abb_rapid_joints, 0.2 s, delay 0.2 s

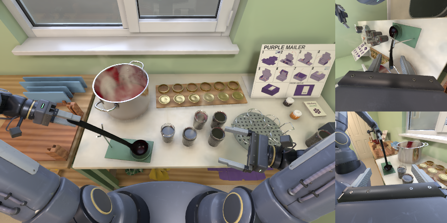R joints 18 18 -43 138 53 90 9, 268 -193 253, 35 92 -15, 93 -36 0, 110. L joints 35 22 -11 94 28 86 -57, 370 352 235, 6 -78 -63, 7 63 -77, 50. Torso joints 572. Base. Head 0 54. Camera 45 0 755, 58 0 -81, 0 -100 0
T_ROB_R: MoveAbsJ [17.6,18.3,-43.0,137.7,53.4,89.5,8.6], vmax, fine, tool0;
T_ROB_R: g_MoveTo 110.0;
T_ROB_L: MoveAbsJ [35.2,21.9,-10.7,94.0,27.7,86.2,-56.5], vmax, fine, tool0;
T_ROB_L: g_MoveTo 50.2;
Set_torso [571.7];
Set_base [0.0,0.0,0.0];
Set_head [0.0,54.5];

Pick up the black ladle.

T_ROB_R: MoveAbsJ [17.7,18.3,-43.1,137.7,53.4,89.6,8.5], vmax, fine, tool0;
T_ROB_L: MoveAbsJ [33.8,22.4,-9.9,98.8,28.6,80.5,-57.1], vmax, fine, tool0;
Set_head [0.1,54.4];
